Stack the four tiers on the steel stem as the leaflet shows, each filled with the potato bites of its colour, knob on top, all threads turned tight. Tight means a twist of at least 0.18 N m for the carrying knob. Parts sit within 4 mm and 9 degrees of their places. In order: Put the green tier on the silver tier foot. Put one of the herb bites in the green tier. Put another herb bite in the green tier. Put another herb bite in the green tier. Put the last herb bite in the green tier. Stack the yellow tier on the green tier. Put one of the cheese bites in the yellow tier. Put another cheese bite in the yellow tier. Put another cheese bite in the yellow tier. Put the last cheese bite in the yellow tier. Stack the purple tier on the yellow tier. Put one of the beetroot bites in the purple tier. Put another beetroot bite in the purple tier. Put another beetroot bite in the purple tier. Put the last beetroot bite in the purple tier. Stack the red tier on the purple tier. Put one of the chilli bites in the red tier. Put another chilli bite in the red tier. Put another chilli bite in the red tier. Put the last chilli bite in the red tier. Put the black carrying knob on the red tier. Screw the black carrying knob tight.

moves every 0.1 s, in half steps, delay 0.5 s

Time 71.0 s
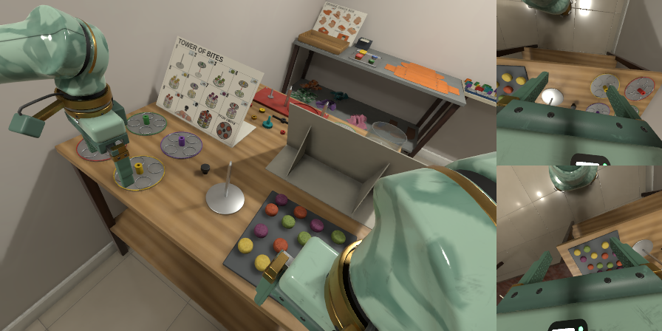C544 R528573262500600500425500566110e566525201 L448590331500600500425500566110e382550306

hold
B501501501
B503503504
R500500500 L500500500 B507505508
B510508512
B513511515
B516514519
B519516522
B521518525
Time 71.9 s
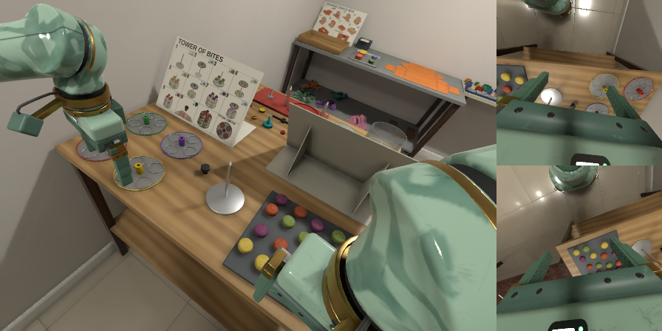C544 R528573264500600500425500566110e566525202 L446590332500600500424500565110e381550307

B523520527
R498498499 B525522529
B526522530
B526523531
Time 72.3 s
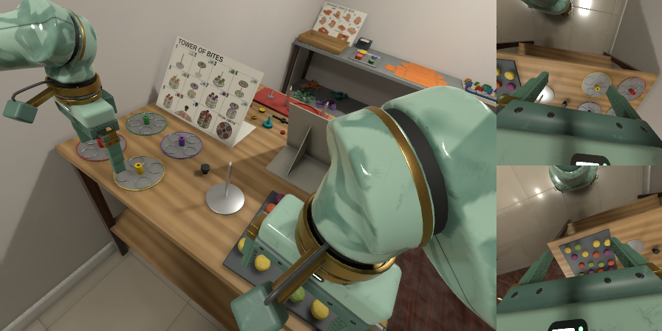C544 R524573275500600500421500562110e565525214 L439590339500600500421500561110e376550310

B526523531
B526523531
B525522530
B524521529
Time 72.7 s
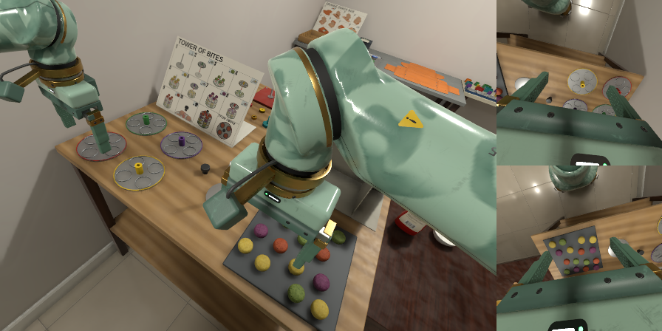C544 R515573297500600500416500554110e562525242 L425590353500600499415500553110e363550318

B523520527
B521518524
B518515521
B516513519
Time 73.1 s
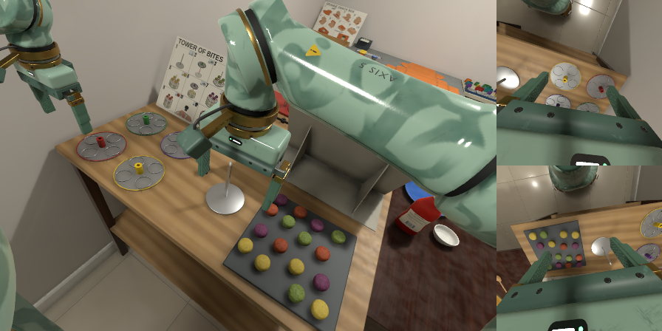C544 R504573317500600500411500546110e556525267 L409590364500600499411500545110e351550324

B513511516
B510508511
B506505507
B503503504
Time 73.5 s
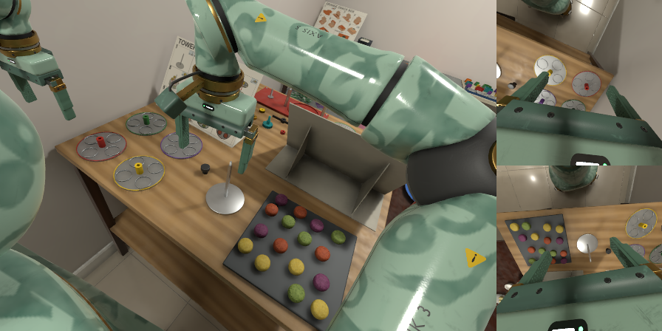C544 R495573332500600500408500539110e550525286 L396590372500600499408500539110e342550328

hold
hold
hold
R516508499500504500500 L503502503500506500500
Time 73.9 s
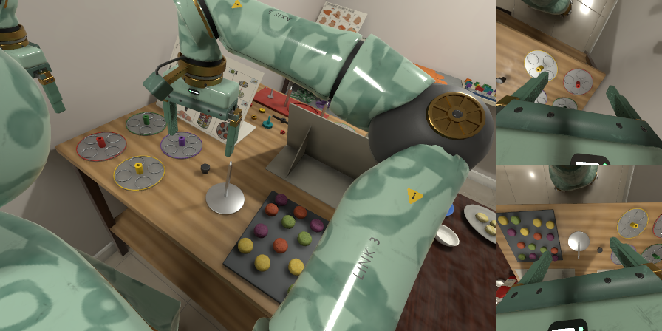C544 R490573339500600500407500536110e547525294 L390590376500600499406500535110e337550329

R537520497503508499492 L507508510497514501495
R561534497505512498500 L511512518495524502500e518500524
R579542496505516498494 L516516523494530504497e522504530
R588548496505520498500 L517520525494534504500e523504530
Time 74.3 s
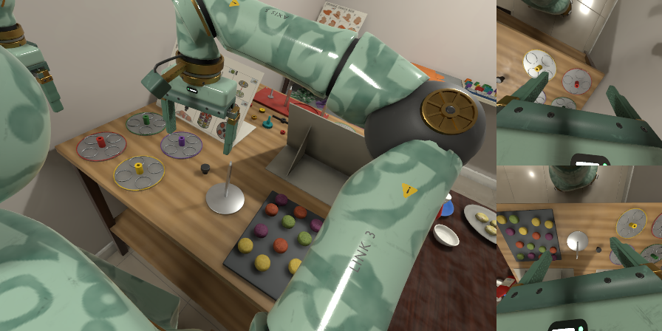C544 R489573340500600500407500536110e546525296 L389590376500600499406500535110e336550329

R590550495506520496494 L516520527496536505496
R592550496506520496500 L516520527496536505500
R592550496504520495494 L516518527496536505497
R593552494504522495500 L515520529496536505500
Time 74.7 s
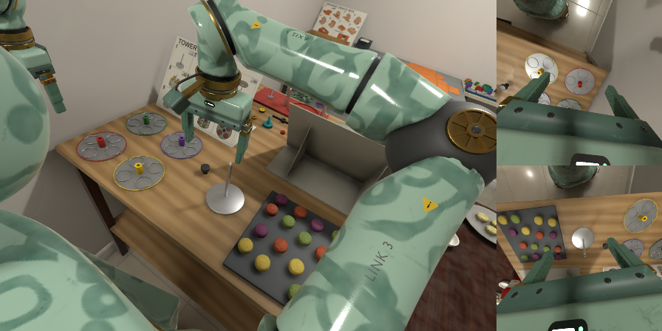C544 R499579339501600503409500542096e552528293 L391592379499600497412501547102e338550332

R592550496505522494494 L514520528498536505497
R592550496505520494500 L514520528498536505500
R591550493504520495494 L515518529498536505496
R593550494504520495500 L515520529497534507500
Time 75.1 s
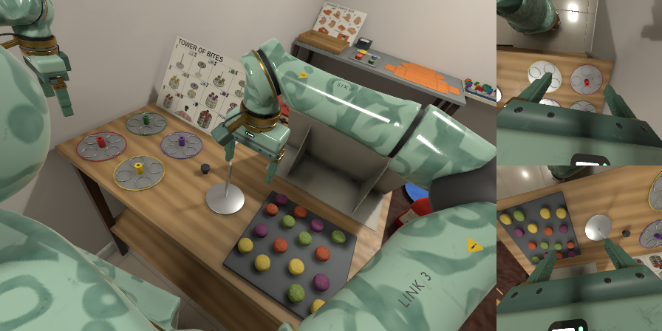C544 R521591338504600507418500557084e569536283 L395597386493600493430500571095e346550341

R594550497505520494494 L515520529498536508497
R592550496505520494500 L515520529499536506500
R592550496505520494494 L514518528499536506496
R593550494505522494500 L515518531499536506500
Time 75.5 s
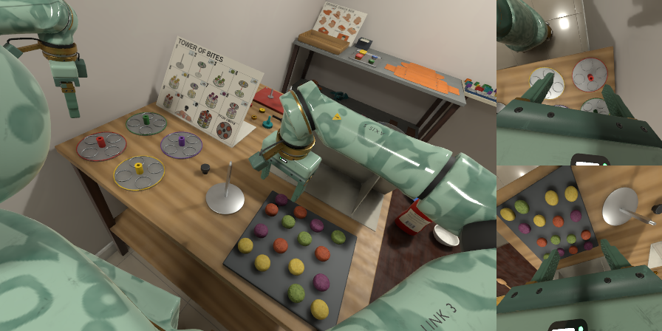C544 R539601337508599509426500568072e576542276 L398601391488599492449501586088e351550345

R593550494505522494494 L515520531501536507497
R593550494503520493500 L515520531501536507500
R590552495503520493495 L515520531500536509496
R583556496503518493500 L516520532501536507500
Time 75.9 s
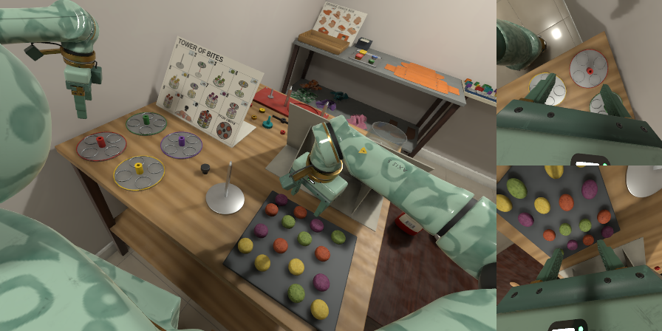C544 R561614336514598511439500579060e583552265 L402606399480598495477501597081e360553352

R574560496502516495500 L516520532503536508497
R550552496503510497500 L515518531503536508500
R525540498503506497500 L515518531504536506497
R509522500 L516518532504534506500
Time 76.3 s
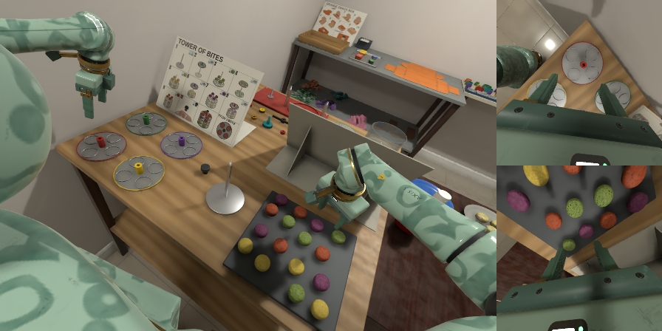C544 R581626335520597511452500588049e586558260 L405611406474597500504501600074e366557356

L516520532504536506496
L518520532504536506500
L516520532506536507497
L516518532506536505500
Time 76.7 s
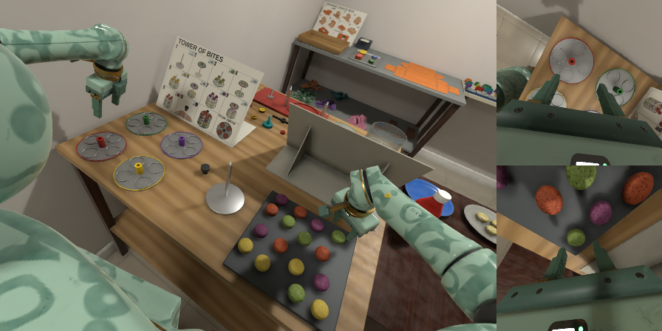C544 R593636334523597510459500591049e587563259 L408615412470595508528501596068e370560358

L518518532506536505496
L518520532506536505500
L518520532506536505497
L520518533507536503500
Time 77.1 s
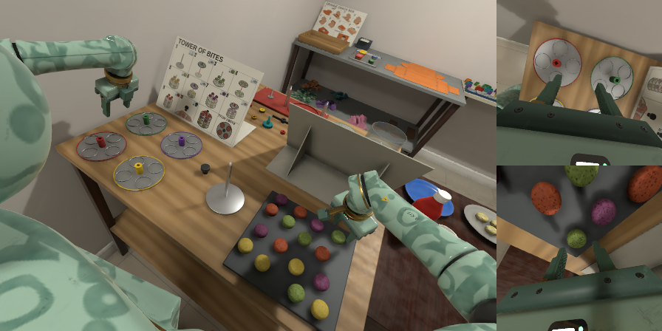C544 R593638334524597510460500592049e587564260 L412620420469593520556501583061e375567361

L518518532507536503496
L517520534507536503500
L519522535508536502497
L521526536508536502500e504514500
